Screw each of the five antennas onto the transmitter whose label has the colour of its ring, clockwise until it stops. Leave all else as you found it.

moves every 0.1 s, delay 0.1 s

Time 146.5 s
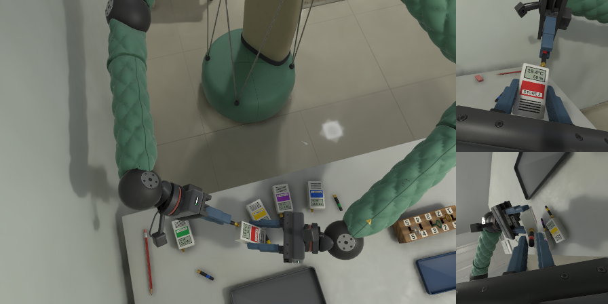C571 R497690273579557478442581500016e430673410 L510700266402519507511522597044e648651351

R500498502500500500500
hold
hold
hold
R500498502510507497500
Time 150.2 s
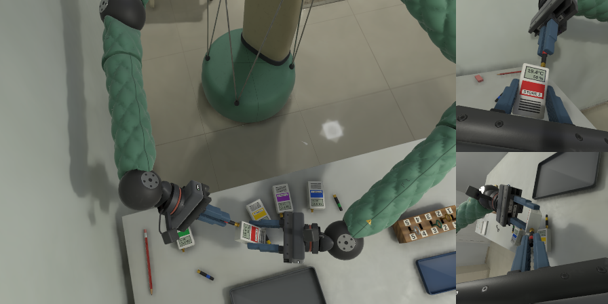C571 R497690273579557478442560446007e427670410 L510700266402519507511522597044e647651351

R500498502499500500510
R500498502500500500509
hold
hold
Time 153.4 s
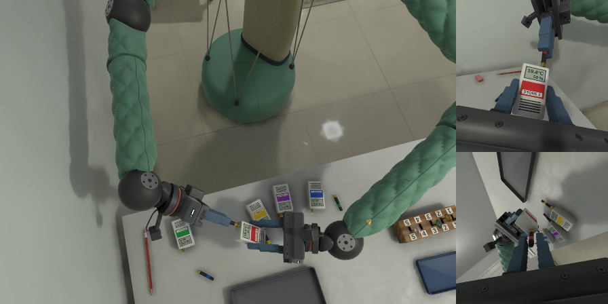C571 R497690273580557478452581534016e430672410 L510700266402519507511522597044e647651351

hold
hold
R500498502500500500484
hold
hold
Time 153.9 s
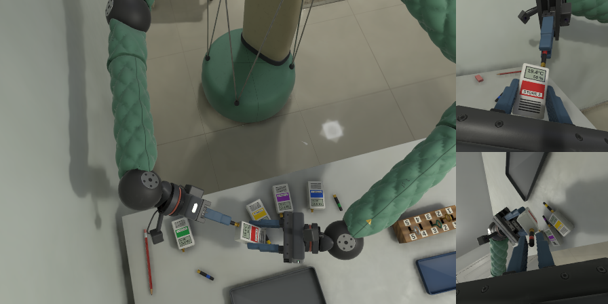C571 R497690273579557478448582525016e430672410 L510700266402519507511522597044e647651351

hold
R500498502510507497500
R500498502527520492500
R500498502540529489500e509492494
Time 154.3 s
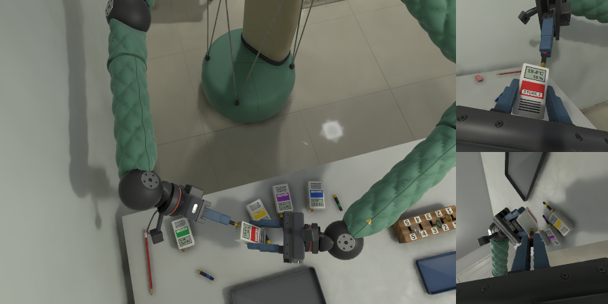C571 R497690273579557478451581532007e430672410 L510700266402519507511522597044e647651351

R500498502543531488500
R500498502544532488500
R500499502543531488500
R500499502544531488500e509490493
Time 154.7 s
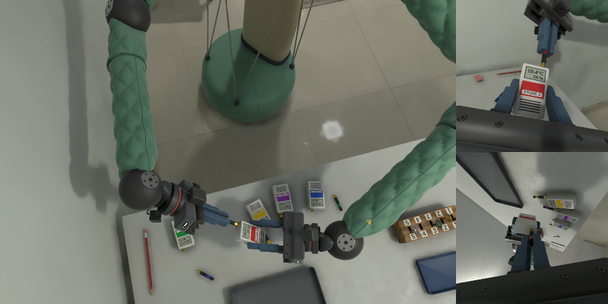C571 R497690273579557478491547588007e430672410 L510700266402519507511523597044e647651351

R500499502545532487500
R499498502544531488500
R500498502544531488500
R500498502544531488500
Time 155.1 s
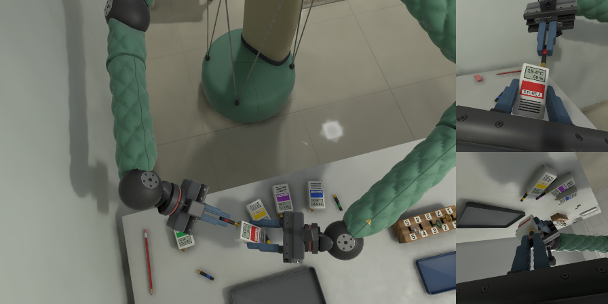C571 R497690273580556478538482591007e429672410 L510700266402519507512523597044e647651350

R500499502544531488500e508490493
R500499502544531488500
R500498503545532488500
R500498503545531488500
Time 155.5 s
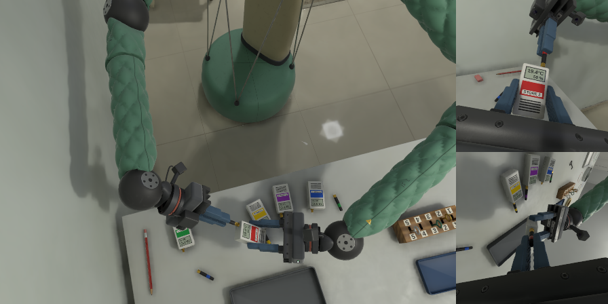C571 R497690273580556477561428534007e429671410 L510700266402519507512523597044e647651351

R500498503544531488500
R501498503544530488500e509489493
R501498502544531487500
R500497502544531488500
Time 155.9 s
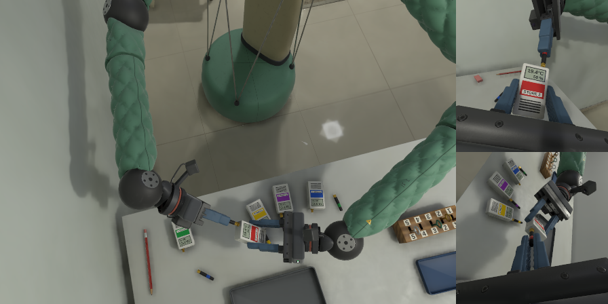C571 R497690273579557477543422455007e428671410 L510700266402519507512523597044e647651351

R501498503543530488500
R501498503544531487500
R501498503545531487500e510491493
R500497502544531488500
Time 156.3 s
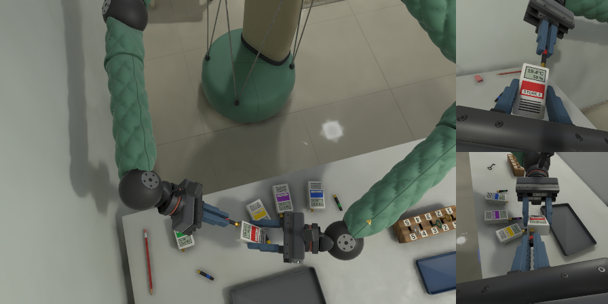C571 R497690273579557477497467406007e428671410 L510700266402519507512523597044e647651351

R500497502544531488500
R501498502544531488500
R501498502544532488500e509492494
R501498502533524491500
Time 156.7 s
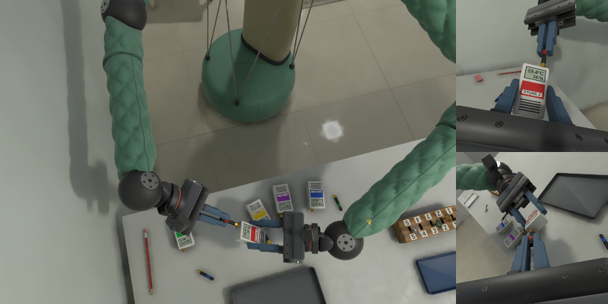C571 R497690273579557478453534419007e428670410 L510700266402519507511522597044e647651351

R500498502516512495500
hold
hold
R500497502500500500515
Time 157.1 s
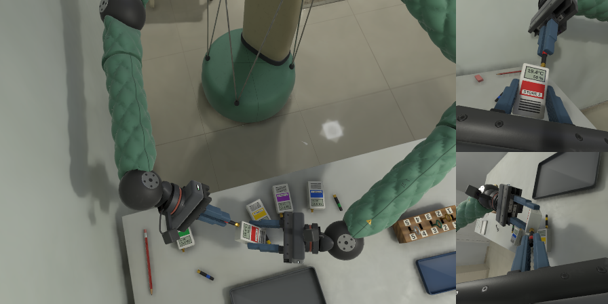C571 R497690273579557478442560445007e427669410 L510700266402519507511522597044e647651351

hold
hold
hold
hold
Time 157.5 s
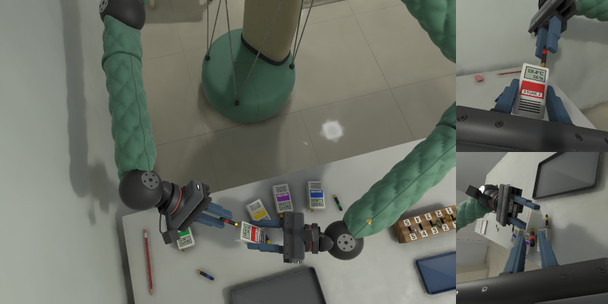C571 R497690273579557478442560445022e427669410 L510700266402519507511522597044e647651351

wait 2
R497496502 L502499501
R494494503 L503500500
R490490505499500500500 L505502499
R486486506498499500500 L506503499500498500500
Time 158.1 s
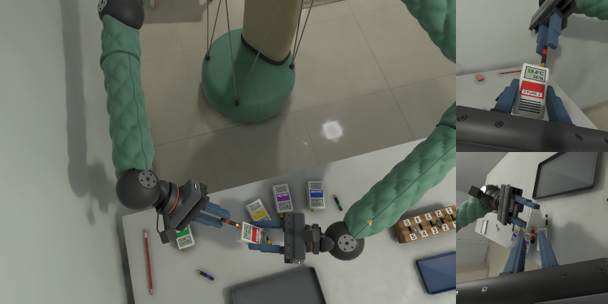C571 R495689273579557478442560445022e426669410 L511700265402519507511522597044e647651351

R484481506496497501500 L502504498501494499500
R485476506493495502500 L497505496502490499500
R486473505490493503500 L490504494504485499500
R488472504488491504500 L485503494505481498500
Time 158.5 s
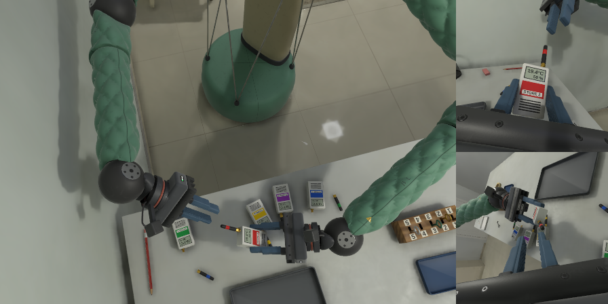C571 R489681275579557478444554438022e421668411 L511703263402520496501520598044e649651352

R490473504488491504500e500482493 L483503494506477498500
R493478504490492503500 L483503495507476499500
R495483503492494501500 L485504496507476499500
R497489502495497501500 L486504497508476499500
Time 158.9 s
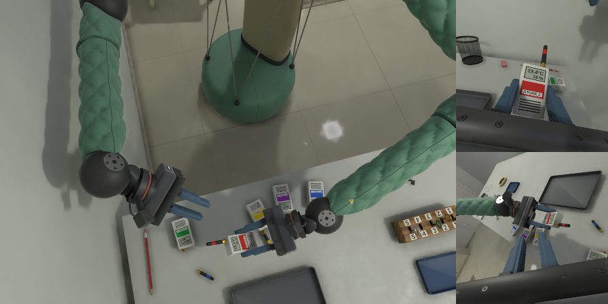C571 R485671276579557478450540423022e417663411 L503705260409524467468510594044e649652352

R498494502498499501500 L488504499508476500500
L490504501508476501500
L492505503509475501500
L493504504510475500500
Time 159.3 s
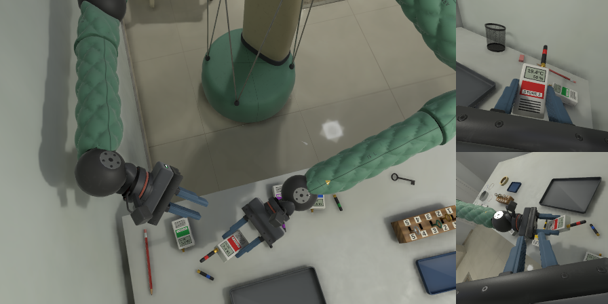C571 R484669276579557478451537421022e416662411 L498708259426530440437499578044e646656351

L493505507510476500500e479528495
L494504509510475500500
L495505511510475500500
L496505513511475500500
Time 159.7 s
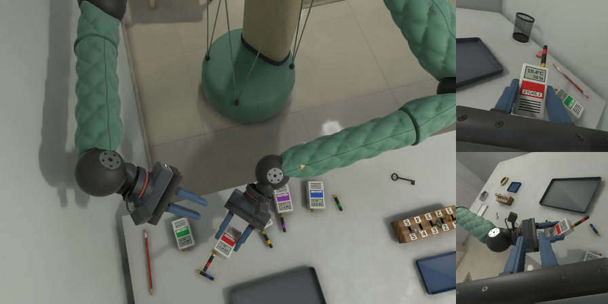C571 R484669276579557478451537421022e416662411 L496711261451540423414489549044e640665350

L497505516511475499500
L498505518511475498500
L498505520512475498500
L498505522512475497500
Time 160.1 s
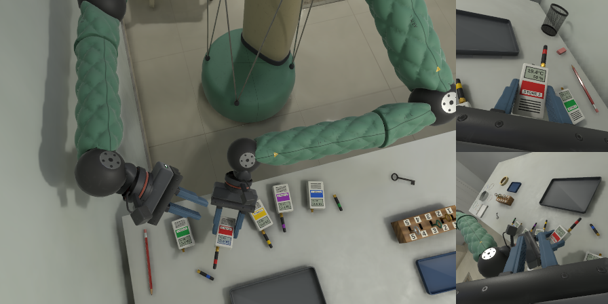C571 R484670276579557478451537421022e416662411 L495714267481554418402485513044e628678348

L498506525513475495500
L499506525512476494500
L499510523511478494500
L500514520509483495500
